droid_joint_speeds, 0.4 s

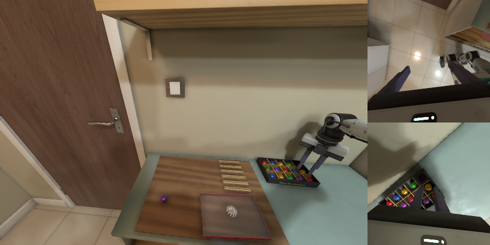R joints 65 90 -76 60 -84 80 -137, 317 -715 47, 0 0 -100, -96 -30 0, 30. L joints 124 97 -100 131 -77 110 -143, 271 400 196, 0 0 -100, 0 -100 0, 128. Torso joints 335. Base. Head -21 30. Camera 154 -32 530, 81 -31 -50, -36 -93 0

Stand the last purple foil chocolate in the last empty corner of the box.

[0.05, 0.02, 0.06, 0.03, -0.05, 0.09, 0.02, 0.77, 0.00, 0.00, 0.00, 0.00, 0.00, 0.00, 0.00, 0.00, 0.000, 0.000, 0.000, 0.000, 0.00, 0.00]
